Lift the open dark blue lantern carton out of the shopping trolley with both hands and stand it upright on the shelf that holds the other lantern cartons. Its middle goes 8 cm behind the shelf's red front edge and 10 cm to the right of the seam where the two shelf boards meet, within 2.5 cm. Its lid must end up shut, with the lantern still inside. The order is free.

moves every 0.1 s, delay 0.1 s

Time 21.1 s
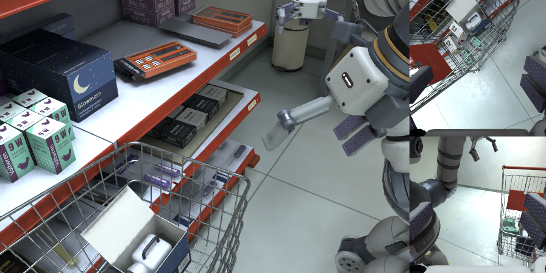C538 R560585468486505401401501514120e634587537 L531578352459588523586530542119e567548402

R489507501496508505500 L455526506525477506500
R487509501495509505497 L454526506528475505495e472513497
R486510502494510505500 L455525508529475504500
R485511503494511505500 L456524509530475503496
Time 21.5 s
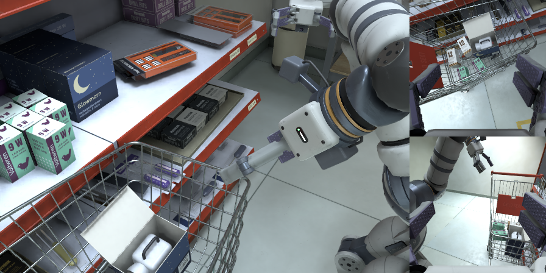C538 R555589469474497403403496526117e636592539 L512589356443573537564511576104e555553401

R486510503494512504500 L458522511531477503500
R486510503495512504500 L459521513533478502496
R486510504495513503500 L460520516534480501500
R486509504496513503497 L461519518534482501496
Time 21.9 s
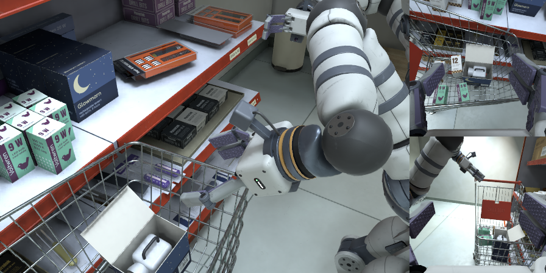C538 R550592470462489408408493539117e637596540 L498596360431557545542481589095e550557400

R487509505496513502500 L463517520535484501500
R487509505496513501500 L465516520536485501496
R487508506496513501500 L466515521536486500500
R488508507496513500500 L468514521536487500495
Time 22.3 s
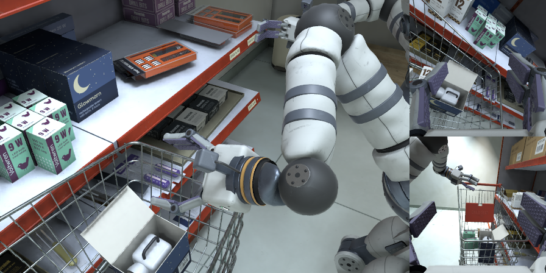C538 R544596472445483418418493557114e640602541 L482604368420531551522436574087e545560399

R488508508497513500500 L469513522537488501500
R488508510497513499500 L472513521537488501496
R489508511498513499497 L474512522537488501500
R490509513499513498496 L477511522537488501496
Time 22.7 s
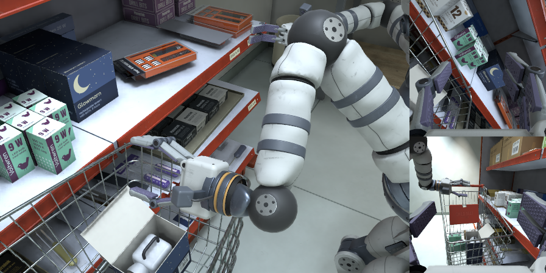C538 R540599475433480428428496569114e641605542 L471608376413509548514411543077e543561397

R491509516500513497500 L480510522537488501500
R491510518501513496500 L483510521537489501496
R493510519502513495500 L487508521537489502500
R494511520503512494500 L489506520537488502495
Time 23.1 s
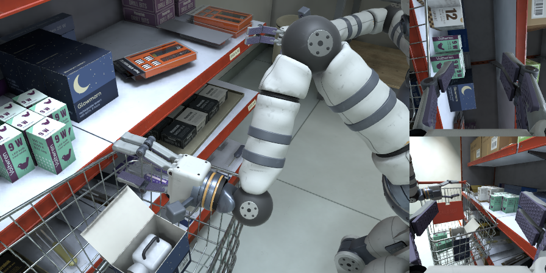C538 R536602481421483441441498580110e644610542 L464612384407487533513401497069e540563395

R495510520503511493500 L493503519537488501500
R496509520504510493496 L496502518536489501500e495500490
R497509520505510492500 L498501517536489500497e496500490
R498508519506509492500 L500501515536488500496e496500490
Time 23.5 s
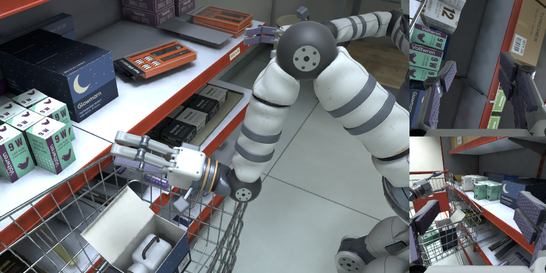C538 R535606489412494453453499588106e647614541 L461613391404475508519414452061e538564392

R499509518507508491500 L503502515536488499500e497501493
R501507517507507491500 L505501514536488499500e497501492
R502506516508507491500 L507502514536489499500e497500492
R503507516508507491500 L508504513536489498500e496502492
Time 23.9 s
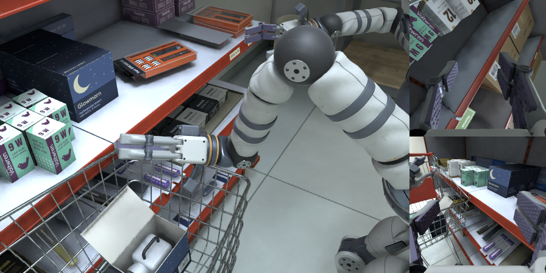C538 R535609496408508463462496593106e650611541 L463614397404479480529446421060e536564389

R503506515508506491500 L509505514536489498500e496502493
R505507514508504490500 L510507513536489498500e495504493
R506507513508503489500 L511508514535489498500
R507507513509502489500 L511509514536488498500
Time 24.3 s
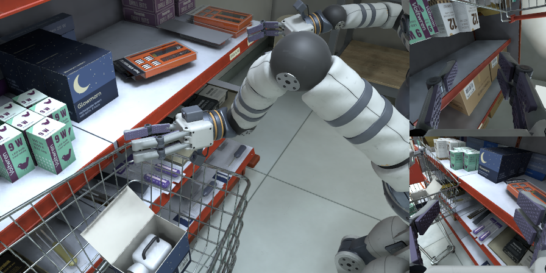C538 R537612502408526472468490594106e653608541 L467617403410500457543493410060e534566386

R508506513509501489500 L512510514536487499500
R509506513508500489500 L513512514536487500500
R509506512508499489500 L514513514535486500500
R510506512508498489500 L515512515535485501500
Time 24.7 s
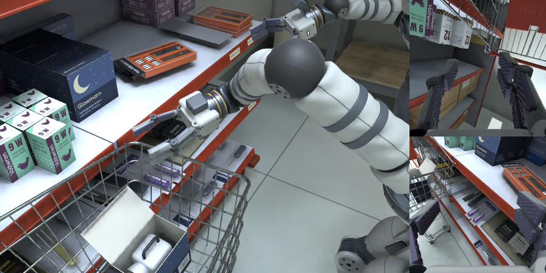C538 R540615507412542476467484593106e653606541 L472621409419525448558534426060e532568385

R510506512508497490500 L517513515534484500500
R510506513508496489500 L518512516534484501500
R510506514508495489500 L519512517534483500500
R510505514507495489500 L519511517534483500500
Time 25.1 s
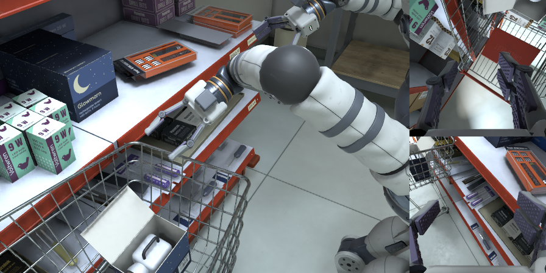C538 R544617511419555477461480590106e653605541 L478625414429546447569558457060e531569384

R510505514506495489500 L518511518534482499500
R511505514506495489500 L518510518534482499500
R511505515507494489500 L518511518534482499500
R511505515507494490500 L517511518533482499500
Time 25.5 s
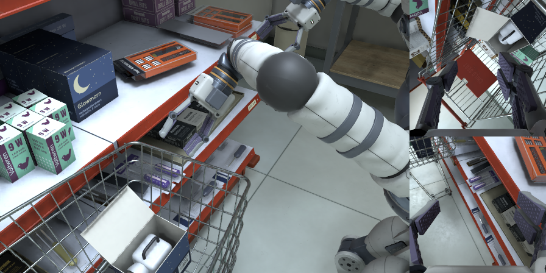C538 R548619517430567476451479585106e651603541 L486629421441569458575566504060e529571381

R511504514506493490500 L515513517533481499500
R511505514505493490500 L512514516533480498500
R510504514505492490500 L510517515534480498500
R510504514505492490500 L508518514533480498500
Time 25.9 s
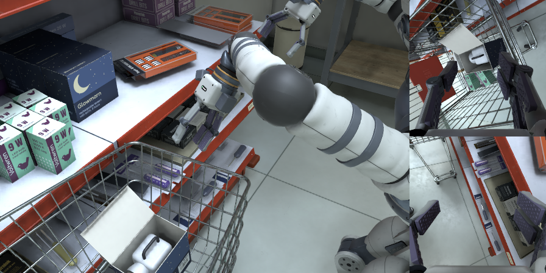C538 R552621522442578475441480578106e648602541 L491634427451584479569553550060e527573375

R510504514505492490500 L507520512531481497500
R510504514505492490500 L506520510529482496495
R510504514505492490500 L504521508525484496500
R510504514505492490500 L500523506519488497486e493520483
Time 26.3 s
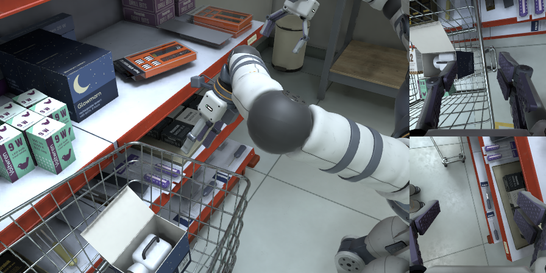C538 R557622528457587475429485568106e643600541 L494642432457590505551519584060e524579363

R510504514505492490500 L495525505511493498500
R510503514504491490500 L491528504506497498480
R509503513504492491500 L489527503502499499500
R508502512503493492500 L490524503501500500473
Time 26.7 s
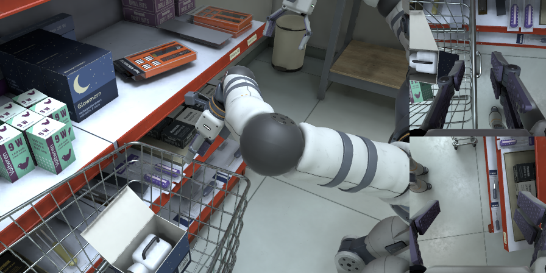C538 R561623534472593475420491559106e638598540 L491653434459590512545508589040e522586362

R506502510503495494500 L493515502
R505501507502497496500 L496507501
R503501504
R502500502501499499500
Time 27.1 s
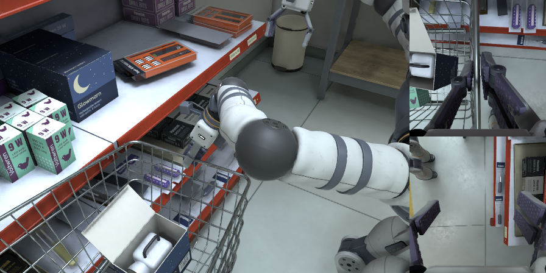C538 R563624537478595476416495555106e636597540 L489657435459590512545509589012e521588363

hold
hold
hold
L504500505
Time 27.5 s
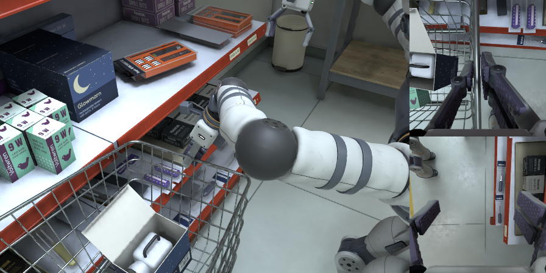C538 R563624537479595477416495554106e636596540 L489657435459590512545509589012e521588363

L507500509
L510500513501500499500
L513500517
L516500521
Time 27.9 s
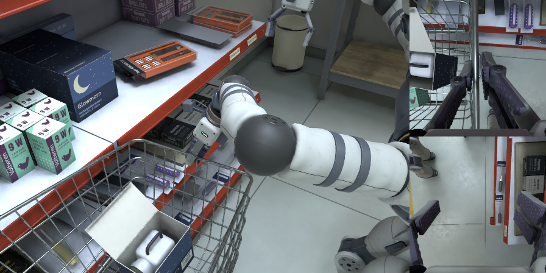C538 R563624537479595477416495554106e636596540 L492657438459590513545508589012e521587365

L519500525502501499500
L523500530
L527500536503501499500
L530500541503500499500
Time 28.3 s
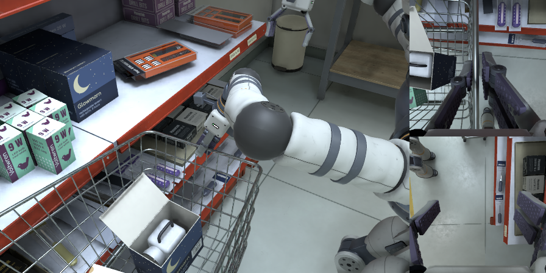C538 R563624537479595477416495554106e636596540 L499656447460590514545506589012e521586372

L533500545504500498500
L535500546503501498500
L536500547503501498500
L536500547504501498500
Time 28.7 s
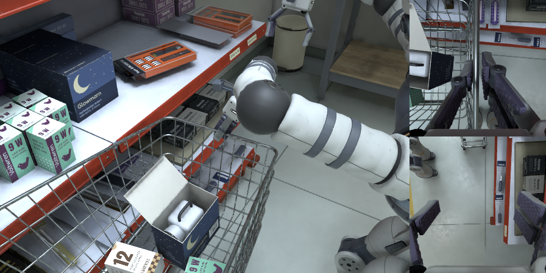C538 R563624537479595477416495554106e636596540 L511657463462591517545502589012e523586387

L536500547504500498500
L536500547504500499500
L535500546504500499500
L534500545504501499500
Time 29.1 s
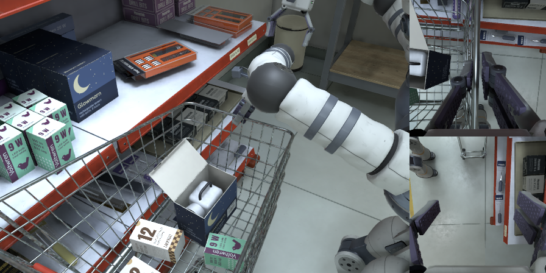C538 R563624537479595477416495554106e636596540 L525657481463591521545497589012e529587404

L532500542503500498500
L527500534503500499500
L520499527503500499500
L515500520
